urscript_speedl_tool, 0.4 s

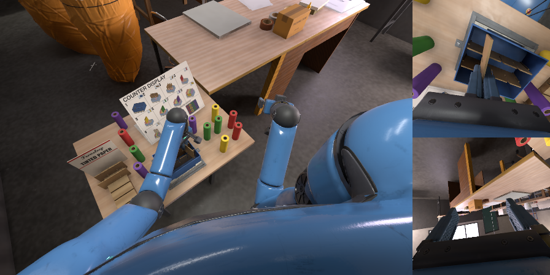R 281 565 505, 17 60 78, -98 0 21, 94. L -109 748 397, 0 100 0, -65 -1 -76, 7. Base. Camera 1755, 0 86 51, 100 0 0

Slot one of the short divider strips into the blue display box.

speedl(in_tool([0.000, 0.000, 0.000, 0.00, 0.00, 0.00]), a=5) # right
rq_move(0) # right
speedl(in_tool([0.000, 0.002, 0.014, 0.01, -0.02, 0.47]), a=5) # left
rq_move(255) # left
set_base([0.000, 0.000, 0.000])
